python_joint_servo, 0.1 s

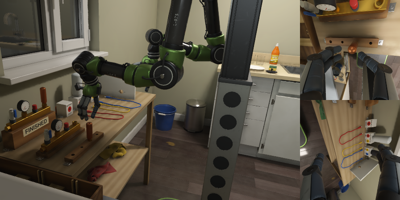R joints -30 -24 132 2 -111 31, 351 -107 1048, 61 0 -79, 79 0 61, 126, tips 0 -75 146, 12 74 147, -12 74 147. L joints -2 -1 96 26 -97 88, 456 189 940, 3 23 -97, -12 -96 -24, 40, tips 0 29 146, 12 -28 147, -12 -28 146. Torso joints 813. Base. Camera -87 1045 1377, 28 -90 -34, -95 -32 5
right.servo_j([-0.532, -0.411, 2.304, 0.029, -1.930, 0.540])
right.gripper.move(0.126)
right.move_thumb(0.000, -0.075, 0.146)
right.move_index(0.012, 0.074, 0.147)
right.move_middle(-0.012, 0.074, 0.147)
left.servo_j([-0.042, -0.014, 1.678, 0.462, -1.687, 1.541])
left.gripper.move(0.040)
left.move_thumb(0.000, 0.029, 0.146)
left.move_index(0.012, -0.028, 0.147)
left.move_middle(-0.012, -0.028, 0.146)
torso.move(0.813)
base.move(0.000, 0.000, 0.000)

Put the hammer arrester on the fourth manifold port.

left.servo_j([-0.032, -0.024, 1.670, 0.485, -1.655, 1.565])
left.move_middle(-0.012, -0.028, 0.147)
